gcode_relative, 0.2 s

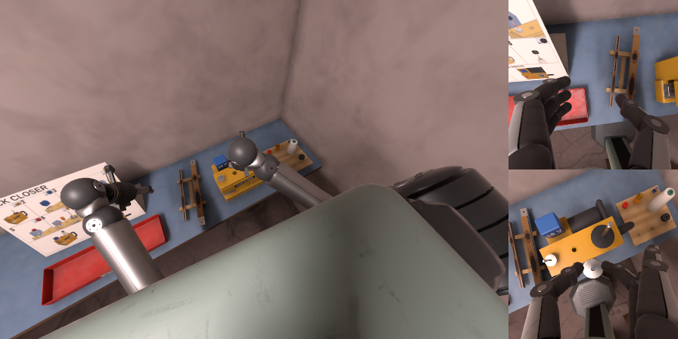R 466 -149 279, 40 -16 -90, -26 -96 5, 26, tips 0 -24 145, 23 84 143, 0 20 146, -23 78 145. L 524 263 253, 40 -4 -92, -9 -100 0, 68, tips 0 44 145, 23 -42 147, 0 -42 147, -23 -42 147. Base. Camera 116 -29 842, 48 -22 -85, -41 -91 0

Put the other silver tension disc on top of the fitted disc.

T1 G91 G1 X12.8 Y45.7 Z4.5 A0.8 B4.0 C8.4 S11.1
T1 M100 (thumb) 0.0 -2.5 0.5
T1 M100 (index) 0.0 1.7 -1.2
T1 M100 (middle) 0.0 4.5 1.0
T1 M100 (ring) 0.0 2.5 -1.3
T2 G91 G1 X0.1 Y0.5 Z-0.2 A0.0 B0.0 C0.0 S68.8
